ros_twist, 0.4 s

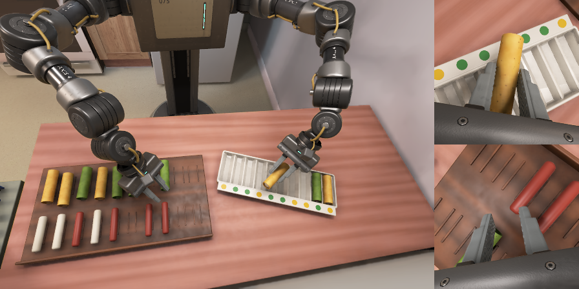R 725 -154 81, 34 37 -86, 73 -68 0, 31. L 738 206 105, 30 -49 -82, -85 -52 0, 27. Base. Camera 932 -93 725, -46 19 -87, 21 97 10

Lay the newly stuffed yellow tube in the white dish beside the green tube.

right_twist: {linear: {x: 0.018, y: -0.241, z: -0.003}, angular: {x: 0.01, y: 0.00, z: -1.13}}
right_gripper: {position: 0.031}
left_twist: {linear: {x: 0.058, y: 0.201, z: 0.022}, angular: {x: 0.00, y: 0.01, z: 1.00}}
left_gripper: {position: 0.024}
cmd_vel: {linear: {x: 0.000, y: 0.000}, angular: {z: 0.000}}
